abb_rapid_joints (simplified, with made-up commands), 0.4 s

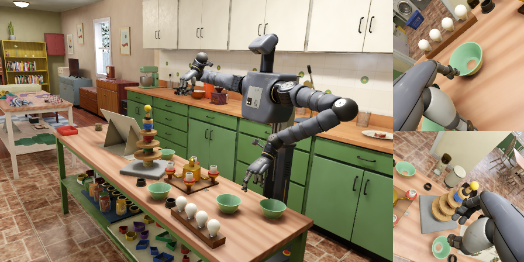R joints 103 65 -70 131 -95 88 -126, 429 -210 442, 0 0 -100, 98 21 0, 25, tips 15 27 125, 24 66 125, 6 67 125, -10 41 66, -22 39 59. L joints 60 89 -109 134 6 -52 95, 347 355 99, 0 0 -100, -98 -20 0, 96, tips 15 11 123, 24 -102 126, 6 -104 125, -10 -40 66, -21 -39 60. Torso joints 746. Base. Camera 1111 1329 663, -42 -87 -26, -90 43 3
T_ROB_R: MoveAbsJ [102.8,65.0,-70.4,131.2,-95.5,88.3,-125.6], v10, fine, tool0;
T_ROB_R: g_MoveTo 24.5;
T_ROB_R: Set_thumb [14.8,27.2,124.7];
T_ROB_R: Set_index [23.6,66.3,125.3];
T_ROB_R: Set_middle [5.9,67.2,125.4];
T_ROB_R: Set_ring [-10.0,40.6,65.6];
T_ROB_R: Set_little [-21.6,38.7,59.3];
T_ROB_L: MoveAbsJ [60.5,89.1,-109.0,134.2,6.3,-52.0,95.3], v10, fine, tool0;
T_ROB_L: g_MoveTo 96.0;
T_ROB_L: Set_thumb [14.8,11.0,123.3];
T_ROB_L: Set_index [24.0,-102.1,125.5];
T_ROB_L: Set_middle [6.1,-103.9,125.4];
T_ROB_L: Set_ring [-10.1,-39.9,66.0];
T_ROB_L: Set_little [-21.0,-38.6,59.8];
Set_torso [746.1];
Set_base [0.0,0.0,0.0];

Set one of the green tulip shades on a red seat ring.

T_ROB_R: g_MoveTo 24.4;
T_ROB_R: Set_thumb [14.9,27.5,124.8];
T_ROB_R: Set_index [23.5,66.4,125.3];
T_ROB_R: Set_ring [-10.0,40.5,65.3];
T_ROB_R: Set_little [-21.3,38.7,59.4];
T_ROB_L: MoveAbsJ [57.6,96.1,-109.2,128.0,4.8,-47.8,105.4], v300, fine, tool0;
T_ROB_L: Set_thumb [14.8,10.9,123.4];
T_ROB_L: Set_index [24.1,-104.2,124.8];
T_ROB_L: Set_middle [6.0,-104.1,125.4];
T_ROB_L: Set_ring [-10.3,-40.6,65.4];
T_ROB_L: Set_little [-20.7,-38.6,59.8];
